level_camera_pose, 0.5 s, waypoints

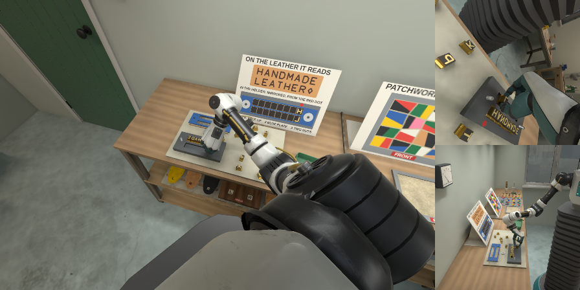R -35 682 459, -33 92 21, -28 12 -95, 6, tips 15 31 124, 16 59 126, 7 45 63, -10 43 56, -22 42 51. Base. Head -38 55. Camera 739, 0 82 57, 100 0 0
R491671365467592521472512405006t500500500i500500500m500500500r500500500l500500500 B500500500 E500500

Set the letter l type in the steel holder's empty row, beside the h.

R492672364465593514472504404000t501507498i501493498m499500501r500499501l501499501
